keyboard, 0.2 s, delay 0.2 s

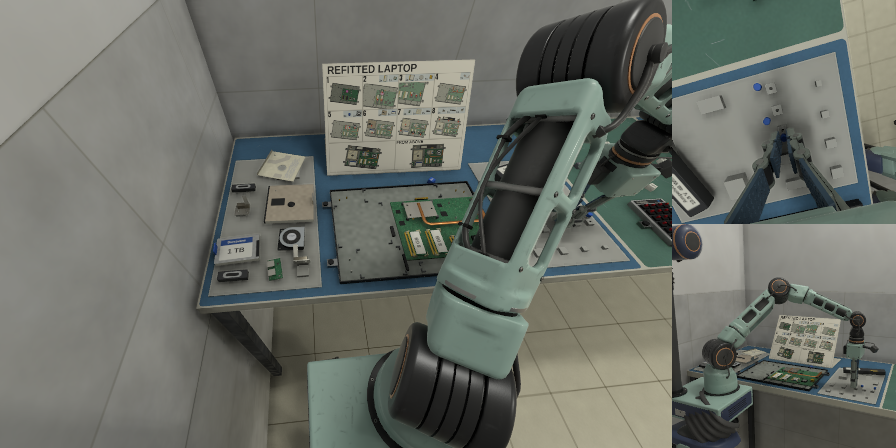R 555 515 420, 0 100 0, 9 0 -100, 11. Base. Head -6 52. Camera 1398, 0 79 62, 100 0 0

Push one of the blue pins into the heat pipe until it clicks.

> r4 x11
